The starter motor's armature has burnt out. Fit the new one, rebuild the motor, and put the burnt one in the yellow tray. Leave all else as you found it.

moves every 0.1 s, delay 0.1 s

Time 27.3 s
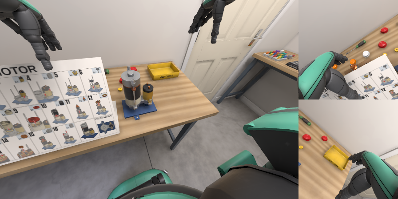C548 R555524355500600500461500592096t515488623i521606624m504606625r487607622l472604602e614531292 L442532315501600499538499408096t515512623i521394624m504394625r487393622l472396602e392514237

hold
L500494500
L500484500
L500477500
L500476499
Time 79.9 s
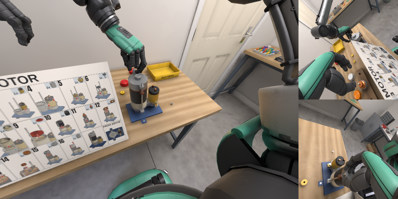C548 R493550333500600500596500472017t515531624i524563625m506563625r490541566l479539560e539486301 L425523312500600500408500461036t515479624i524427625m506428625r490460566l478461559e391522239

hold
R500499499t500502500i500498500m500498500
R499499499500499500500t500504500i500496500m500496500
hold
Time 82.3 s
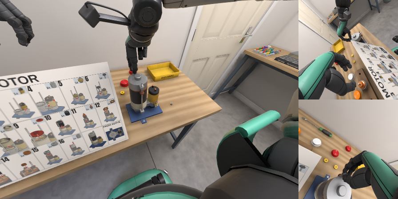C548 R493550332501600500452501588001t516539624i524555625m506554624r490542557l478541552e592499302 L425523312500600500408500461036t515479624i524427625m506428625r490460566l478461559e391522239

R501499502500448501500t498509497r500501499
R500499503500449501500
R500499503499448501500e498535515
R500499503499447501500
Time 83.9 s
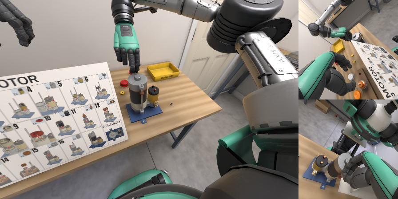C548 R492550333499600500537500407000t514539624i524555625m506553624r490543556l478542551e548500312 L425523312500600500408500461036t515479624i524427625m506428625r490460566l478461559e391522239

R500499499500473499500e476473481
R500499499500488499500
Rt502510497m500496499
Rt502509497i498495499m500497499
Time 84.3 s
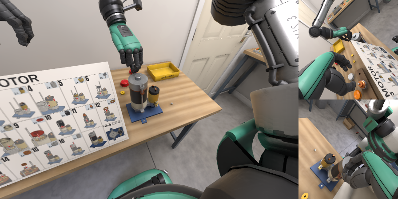C548 R493549333500600500564500423000t514539624i524555625m506554624r490543556l478542551e543493307 L425523312500600500408500461036t515479624i524427625m506428625r490460566l478461559e391522239

R500500499500500500500t501506498i499497499m500498499
hold
Rt500504498i499497499m500499499
R500500500500501500500t500501500i500499500m500499500
R500499500500504500500t500499500i500501500m500501500
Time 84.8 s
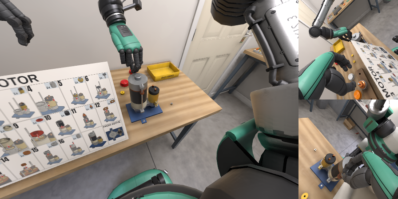C548 R493549333500600500564500423001t515539624i524555625m506554624r490543556l478542551e543493307 L425523312500600500408500461036t515479624i524427625m506428625r490460566l478461559e391522239

R500498500500512500500t500499500i500502500m500502500e507506505
R500498500500523500500t500498500i500502500m500502500e516514511
R501498500500539500500t500498500i499502500m500503500e527520516
R501498501500552500500t500495500i499505499m500506500r500499502l500499501e540519513
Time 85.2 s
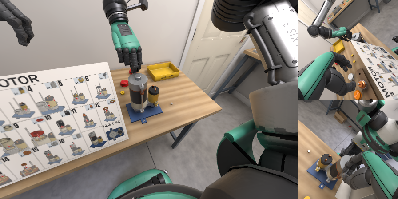C548 R493549333500600500535500406006t515536624i525559626m506556625r490543556l478542551e549499311 L425523312500600500408500461036t515479624i524427625m506428625r490460566l478461559e391522239

R501498501500557500500r500497503l500500503e549518509
R502499500500558500500i500503500m500504501r500498506l500499504e555519505
R502499500500559500500e560523500
R501499500500559501500i500499500r500500503l501498504
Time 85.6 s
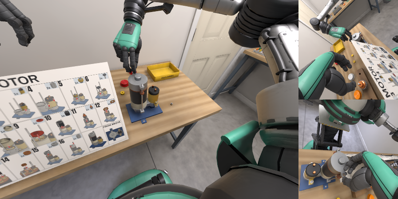C548 R493549333501600501454501411015t515532624i524563625m506562625r490540562l478541555e571507314 L425523312500600500408500461036t515479624i524427625m506428625r490460566l478461559e391522239

R501498500500558501500i500499500r500500502e554503484
R501499499500558501500r500500502l501499503e548493478
R501499498500558501500r500500502
R501499498501557501500r500500502e532486475
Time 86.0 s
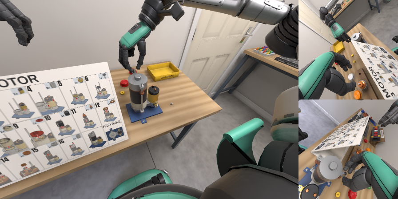C548 R493549333501600500406501466015t515532624i524562625m506562625r490540564l479539558e586507309 L425523312500600500408500461036t515479624i524427625m506428625r490460566l478461559e391522239

R500499498501553501500r500500502l500500501
R500499498501549501500e510476479
R500500498500547500500e501477485
R500500499500546500500e494487496
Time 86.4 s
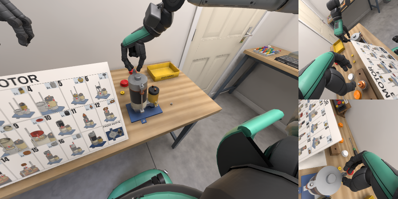C548 R493549333500600500412500548015t515532624i524562625m506562625r490540566l478539560e596497298 L425523312500600500408500461036t515479624i524427625m506428625r490460566l478461559e391522239

R500500499500547499500e488497507
R499500500500551499500e476490510
R499501500500556500500
R499500499500558499500
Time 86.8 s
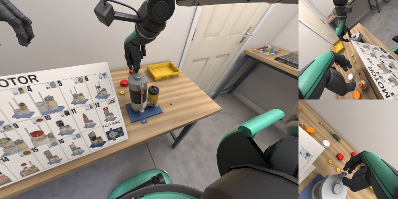C548 R493549333500600499468500595015t515532624i524562625m506562625r490540566l478539560e587492300 L425523312500600500408500461036t515479624i524427625m506428625r490460566l478461559e391522239

R499499498500559499500e443469500
R499500499500559499500
R500500500500559499500e442484499
R500501500499558498500e444490498
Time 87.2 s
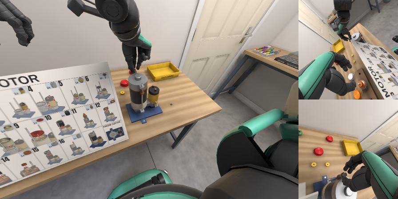C548 R493549333499600500550500587015t515532624i524562625m506562625r490540566l478539560e564483301 L425523312500600500408500461036t515479624i524427625m506428625r490460566l478461559e391522239

R500501500499558498500e448496497
R499501499499558499500
R499502499499558499500e463510504
R499502500500556499500
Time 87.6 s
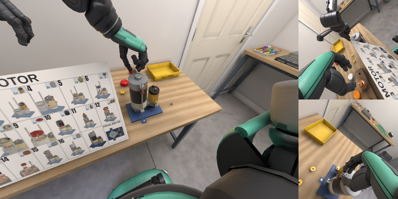C548 R493549333500600500598500520015t515532624i524562625m506562625r490540566l478539560e546484301 L425523312500600500408500461036t515479624i524427625m506428625r490460566l478461559e391522239

R499502500500550500500e477508502
R500502500500531500500
R500499500500511500500
hold
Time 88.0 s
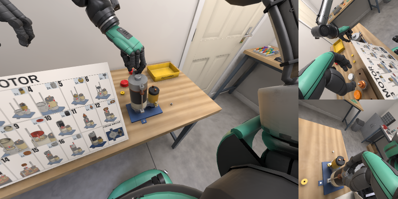C548 R493550333500600500596500472015t515532624i524562625m506562625r490540566l478539560e539486301 L425523312500600500408500461036t515479624i524427625m506428625r490460566l478461559e391522239

hold
R501500500t500502500i500497500m500497500
R501500500500499500500t500504500i500495500m500495500
Ri500495500m500495500
R500500500500498500500t500504501i500495500m500494500e498498497
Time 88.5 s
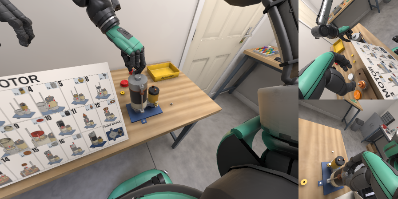C548 R493550333500600500596500473009t515535624i524559626m506559626r490540566l478539560e540486302 L425523312500600500408500461036t515479624i524427625m506428625r490460566l478461559e391522239

R500500500500498500500t500504500i500495500m500494500
R500500500500495500500t500499500i500494500m500494500
R501499500500481500500t500504499i499498499m500498499
R501500500500465501500t501509497i499497498m500497497r500500498l500500499
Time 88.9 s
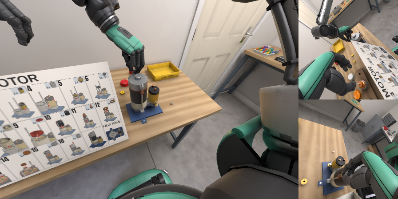C548 R493550333500600500598500480004t515535625i525554626m506554627r490540566l478539560e540485300 L425523312500600500408500461036t515479624i524427625m506428625r490460566l478461559e391522239

R500500499500451501500t501514496i498497498m500496497r500500497l501500497e521486493
R501499499501443500500i499496498r500500497
R502498499501440500500i499495498m499495498r500500497l501501497
R502499499500440500500r500500497e549501503
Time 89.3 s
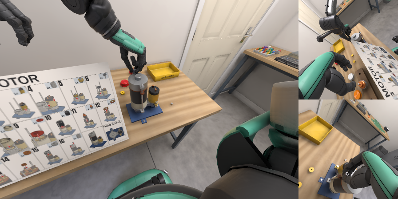C548 R493550333500600500591500541001t516538624i524554625m506554625r490540563l479539557e548481298 L425523312500600500408500461036t515479624i524427625m506428625r490460566l478461559e391522239

R502499500500440500500t499511496r500500497l501500498e557514510
R502499500500440501500m500497498r500500497l500500498e562525512
R502498500500440501500
R502498501500440501500r500501497l500500498
